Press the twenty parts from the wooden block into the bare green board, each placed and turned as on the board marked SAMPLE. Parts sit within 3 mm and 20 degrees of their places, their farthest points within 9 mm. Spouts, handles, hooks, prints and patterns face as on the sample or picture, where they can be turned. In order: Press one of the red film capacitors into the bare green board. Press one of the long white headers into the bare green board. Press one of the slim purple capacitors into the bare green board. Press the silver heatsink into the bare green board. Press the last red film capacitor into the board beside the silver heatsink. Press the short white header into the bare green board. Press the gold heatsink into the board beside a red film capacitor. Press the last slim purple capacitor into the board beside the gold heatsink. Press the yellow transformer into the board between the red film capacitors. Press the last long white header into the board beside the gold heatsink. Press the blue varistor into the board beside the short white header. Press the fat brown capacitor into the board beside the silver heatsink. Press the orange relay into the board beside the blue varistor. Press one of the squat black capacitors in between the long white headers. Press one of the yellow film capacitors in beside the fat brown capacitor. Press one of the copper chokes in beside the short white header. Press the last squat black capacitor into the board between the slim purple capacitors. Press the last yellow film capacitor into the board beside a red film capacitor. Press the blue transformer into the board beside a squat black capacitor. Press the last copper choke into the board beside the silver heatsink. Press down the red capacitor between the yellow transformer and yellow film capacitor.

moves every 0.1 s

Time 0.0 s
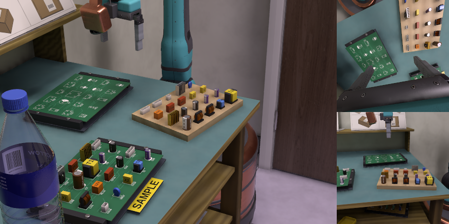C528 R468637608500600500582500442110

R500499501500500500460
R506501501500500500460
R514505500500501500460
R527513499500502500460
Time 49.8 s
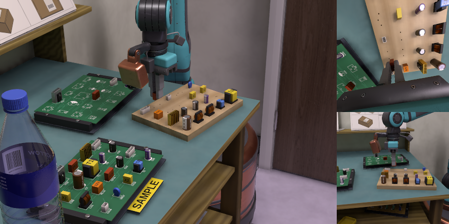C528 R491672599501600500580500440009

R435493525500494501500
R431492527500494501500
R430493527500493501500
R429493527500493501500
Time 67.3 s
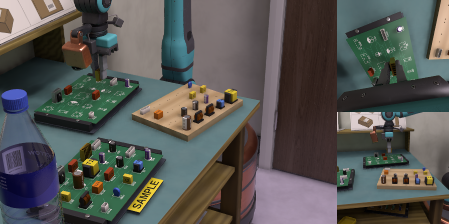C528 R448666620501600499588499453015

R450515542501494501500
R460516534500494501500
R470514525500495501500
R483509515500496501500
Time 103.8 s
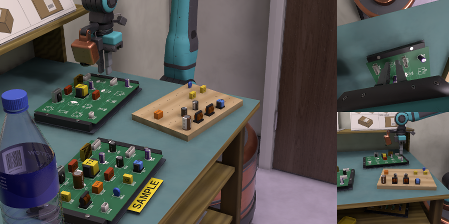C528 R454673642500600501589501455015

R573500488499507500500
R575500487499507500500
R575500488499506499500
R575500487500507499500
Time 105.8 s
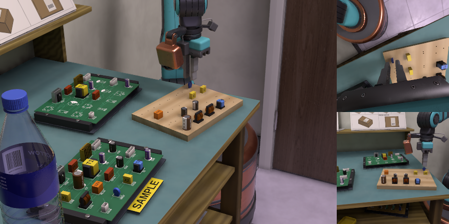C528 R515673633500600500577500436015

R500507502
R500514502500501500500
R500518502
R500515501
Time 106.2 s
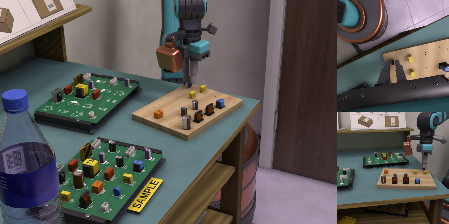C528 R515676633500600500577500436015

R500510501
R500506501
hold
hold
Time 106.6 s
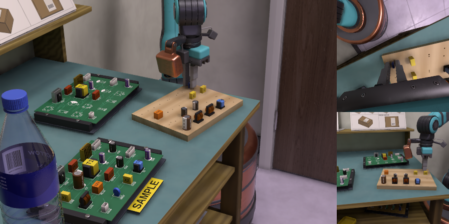C528 R515680633500600500577500436015

hold
R500499501500500500485
hold
hold
hold
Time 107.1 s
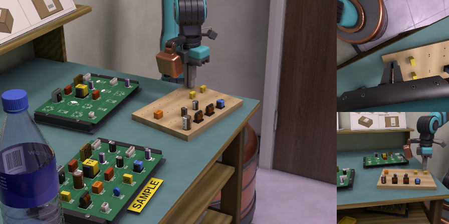C528 R515680633500600500577500436005

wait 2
R500494501
R500489501
R500483501
R500480500500501500500
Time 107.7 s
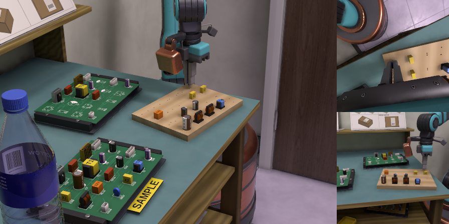C528 R515677633500600500577500436005

R495480498500505500500
R489482494500510500500
R478486488500516500500
R470489483500520500500
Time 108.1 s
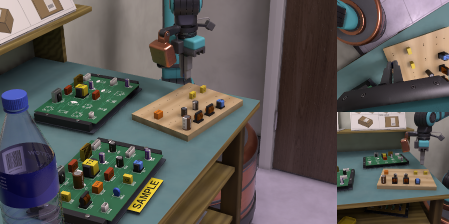C528 R512672631500600500571500429005

R462491479500522500500
R458493477500523500500
R455494475500523501500
R454495475500523501500
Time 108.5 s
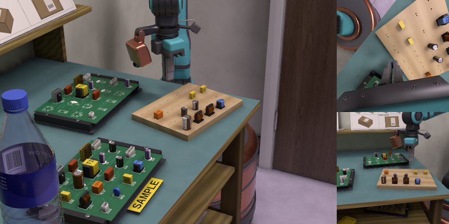C528 R498669622501600500548500412005

R454496474500523501500
R454497475500523501500
R454498475500523501500
R454499475500523501500
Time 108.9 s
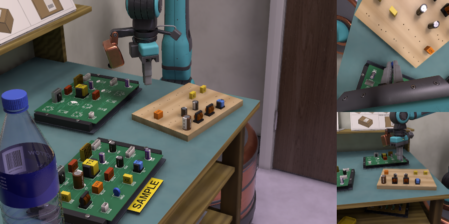C528 R483669613500600501523501403005

R454500475499523501500
R454502475499523501500
R454502475499523501500
R455504475500523500500
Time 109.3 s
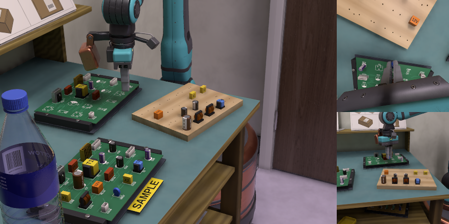C528 R468669604500600500497500400005

R457504476500523500500
R460506478500523500500
R468506483500523501500
R476506487500522501500
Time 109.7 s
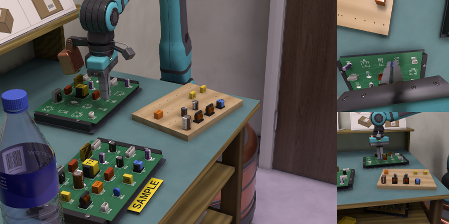C528 R455672597500600500471500404005

R486504493500516501500
hold
hold
hold
hold
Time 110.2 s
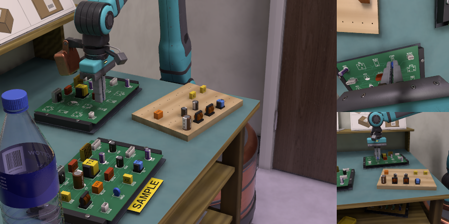C528 R453673595500600500461500408005

R501502501
R501505501
R501508501
R501508501
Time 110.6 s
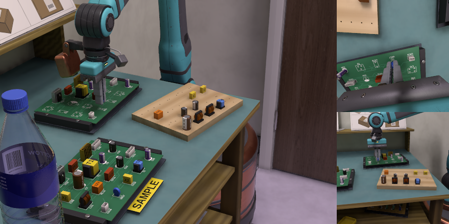C528 R453675595500600500461500408005

R501509501
R501509502
R500509502
R500508501
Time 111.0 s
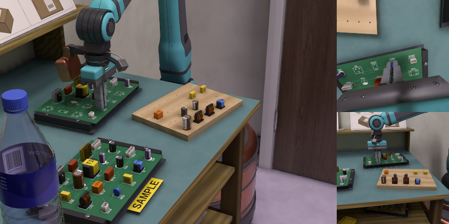C528 R453678595499600500461500408005

hold
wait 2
R500501501
R500499501500500499510
hold
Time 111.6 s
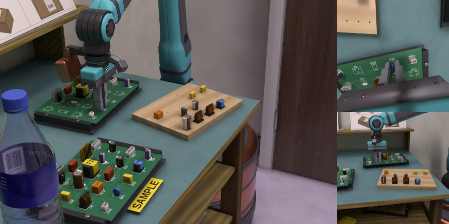C528 R453678595500600500461500408013

hold
hold
R501497501
R501493501
R501488501
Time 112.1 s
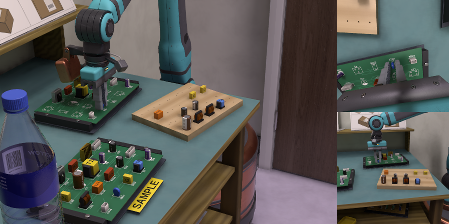C528 R453678595500600500461500408015

R500482501
R501479501
R507480498
R517483493
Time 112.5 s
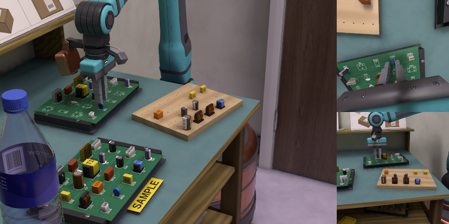C528 R454672595500600500461500408015

R531487487500499500500
R544489481500498500514
R555490476
R561491473500498500500
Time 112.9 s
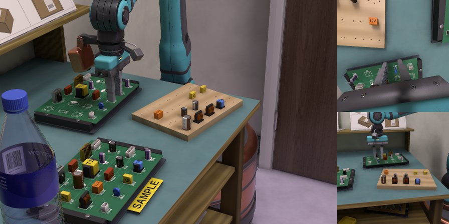C528 R466668590500600500462500407029

R564493472
R565496472500498500500
R565498472
R565501472499498499500
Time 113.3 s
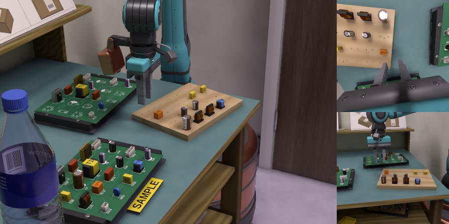C528 R484667582499600500463500407029

R562504473499498499500
R557505475
R546507480500498499500
R534507486
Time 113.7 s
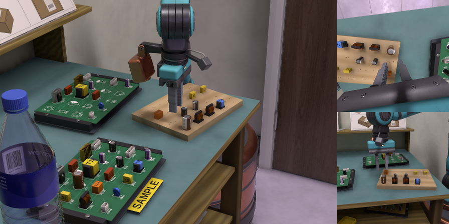C528 R506669573499600500465500406029

R520505492
hold
hold
hold
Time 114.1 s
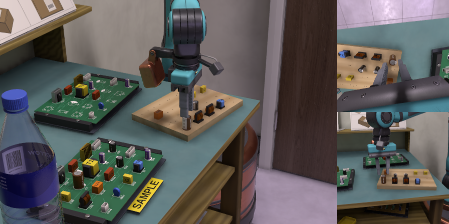C528 R511670570500600500466500406029

hold
hold
R500509502
R500519502500499500500
R500526501
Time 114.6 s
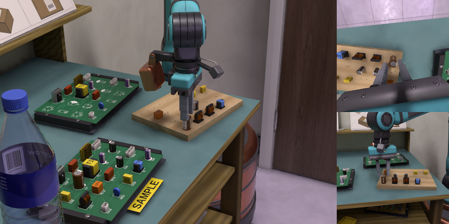C528 R511673571500600500466500406029

R500523501
R500516501
hold
hold
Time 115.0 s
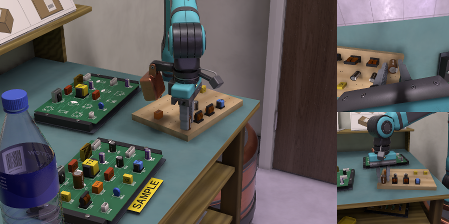C528 R511679571500600500467500406029

hold
R500499501500500500471
hold
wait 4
R499495502
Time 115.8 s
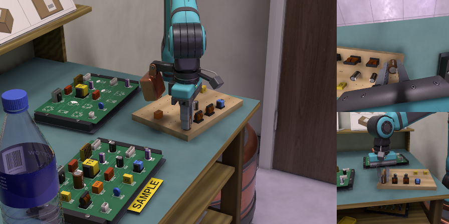C528 R511679570500600500467500406022

R499490502
R500483502
R499479502
R492477504499495500500
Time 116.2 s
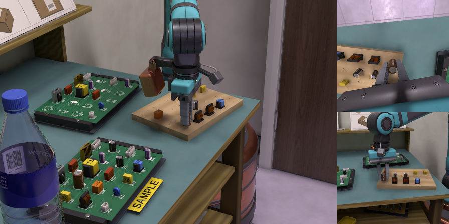C528 R511677571500600501467501406022

R483479508499488500500
R468481516500481500500
R456484521500477500500
R445486526500476500500
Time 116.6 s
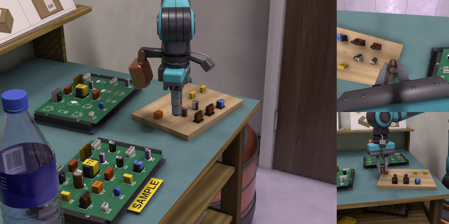C528 R503670574500600500484500401022

R439488529500475500500
R435489531500475501500
R434490531500474501500
R434491531500474501500
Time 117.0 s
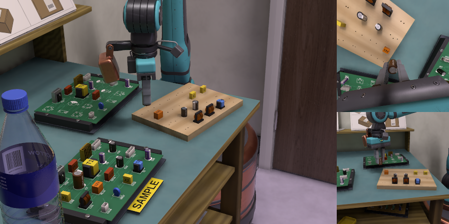C528 R483666583501600500512500401022

R434492531500474501500
R434495531500474501500
R434497531500475501500
R434501531500475501500
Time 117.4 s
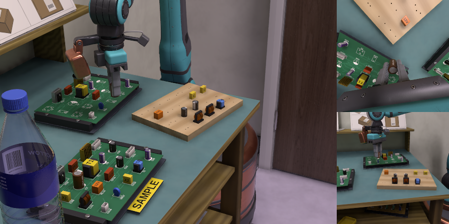C528 R464665591500600500537500407022

R435505531500475501500
R438511529500474501500
R444516527500474500500
R455517521500474500500
